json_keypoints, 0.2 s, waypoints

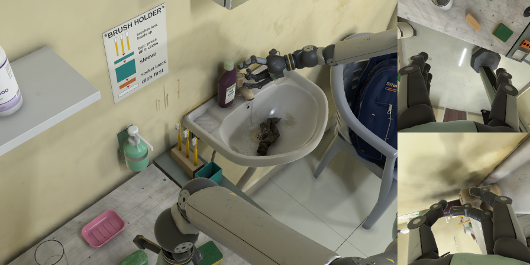R 722 -378 184, 77 55 -32, -27 -18 -95, 8, tips 0 -42 145, 23 20 146, 0 -16 121, -23 22 147. L 458 444 340, 0 0 -100, 0 -100 0, 126, tips 0 76 145, 23 -74 147, 0 -74 147, -23 -74 147. Base. Camera 232 756 1259, 34 -57 -75, -85 -53 1
{"right": {"points": [629.9, -444.2, 222.6, 725.9, -375.5, 197.0, 718.4, -380.7, 170.3], "thumb": [0.0, -42.0, 144.7], "index": [23.0, 19.5, 146.0], "middle": [0.0, -16.2, 120.9], "ring": [-23.0, 22.4, 147.0]}, "left": {"points": [457.8, 443.6, 460.3, 457.7, 370.7, 340.2, 457.7, 516.8, 340.3], "thumb": [0.0, 75.7, 144.9], "index": [23.0, -74.1, 146.5], "middle": [0.0, -74.1, 146.5], "ring": [-23.0, -74.1, 146.5]}, "base": [0.0, 0.0, 0.000]}

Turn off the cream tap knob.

{"right": {"points": [634.8, -429.2, 224.7, 736.0, -367.1, 202.4, 728.7, -371.6, 175.0], "thumb": [0.0, -42.4, 144.7], "index": [23.0, 19.1, 146.2], "middle": [0.0, -16.2, 121.5], "ring": [-23.0, 16.9, 147.5]}, "left": {"points": [459.7, 444.7, 459.0, 459.6, 371.6, 339.1, 459.6, 517.7, 339.0]}}
